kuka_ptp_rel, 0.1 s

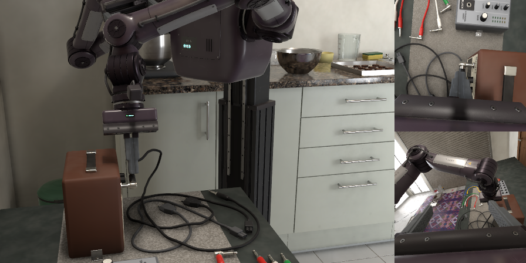R joints 48 49 -13 144 -62 4 -63, 366 1 451, 31 91 -27, 89 -38 -25, 110. L joints 111 23 -125 86 -74 2 24, 581 215 162, 21 29 -93, 81 -59 0, 0. Torso joints 702. Camera 1161 915 505, -71 -64 -28, -67 74 0

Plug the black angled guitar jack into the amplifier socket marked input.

L: PTP_REL {A1 -0.67, A2 -0.15, A3 -0.15, A4 -0.18, A5 0.45, A6 -0.46, A7 0.17}
